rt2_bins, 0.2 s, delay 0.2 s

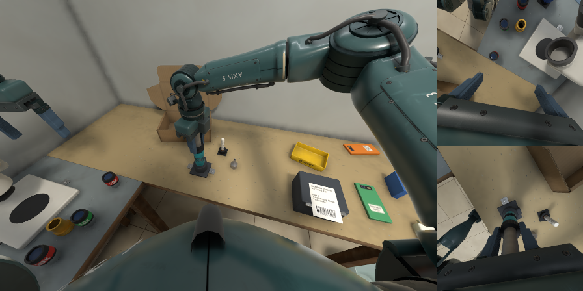R 451 50 136, 1 0 -100, 88 -48 0, 39. L 408 431 242, 0 0 -100, 0 100 0, 110. Base. Head -3 46. Camera 111 -4 480, 70 -3 -72, -5 -100 0

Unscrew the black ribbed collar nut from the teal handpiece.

0 128 128 128 129 128 208 188 128 128 128 128 128 128 0 128 128 128 128 128
